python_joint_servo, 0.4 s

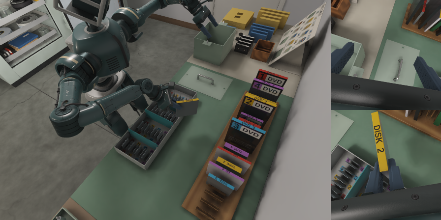R joints 111 48 -112 123 -115 47 52, 485 -100 186, 55 37 -75, 58 -81 3, 12. L joints 85 84 -63 119 -106 73 36, 484 380 294, 70 0 -71, -1 -100 0, 110. Torso joints 409. Base. Camera 715 -613 892, -31 52 -79, 90 43 -7
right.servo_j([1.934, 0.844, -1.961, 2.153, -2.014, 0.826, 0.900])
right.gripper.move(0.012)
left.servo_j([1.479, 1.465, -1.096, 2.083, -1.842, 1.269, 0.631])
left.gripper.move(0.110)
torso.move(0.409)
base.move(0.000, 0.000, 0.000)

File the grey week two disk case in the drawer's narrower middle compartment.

right.servo_j([1.975, 0.951, -1.994, 2.216, -1.733, 0.706, 0.425])
right.gripper.move(0.000)
left.servo_j([1.478, 1.466, -1.097, 2.084, -1.843, 1.269, 0.632])
